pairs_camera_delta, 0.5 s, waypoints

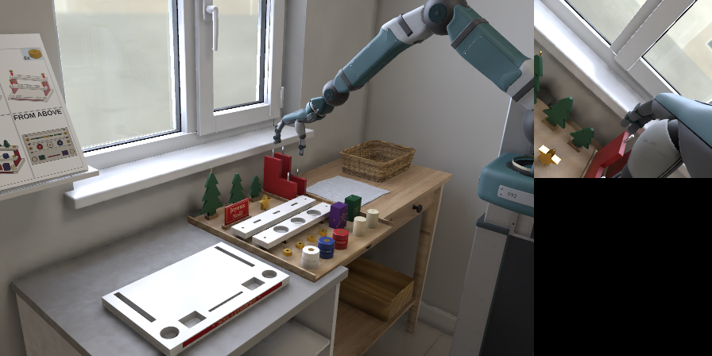R 69 -102 1470, -16 88 44, -74 -41 54, 83, tips 15 -2 124, 21 96 126, 4 96 125. Base. Camera 1439, 3 -94 -35

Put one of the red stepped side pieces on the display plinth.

position x=-39 y=-7 z=+102 rotation rx=+0.4 ry=+2.9 rz=+1.8 thumb thumb_x=+0 thumb_y=+0 thumb_z=+0 index index_x=+0 index_y=-1 index_z=+0 middle middle_x=+0 middle_y=+0 middle_z=+0 | base forward=+0 left=+0 turn_left=+0.0
